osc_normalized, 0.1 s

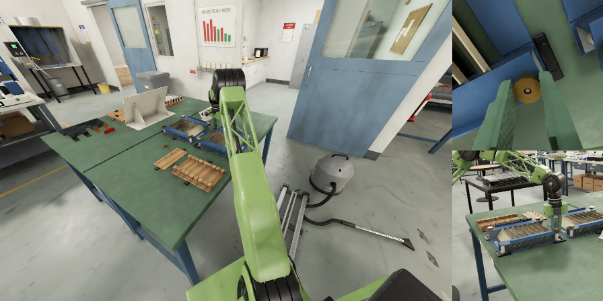R 1020 -253 52, -1 0 -100, 94 33 -1, 25. Base. Camera 18 156 628, 72 -35 -60, -44 -90 0

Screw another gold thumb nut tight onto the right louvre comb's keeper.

[0.000, 0.000, 0.000, 0.000, 0.000, -0.238, 1.00, 0.000, 0.000, 0.000]
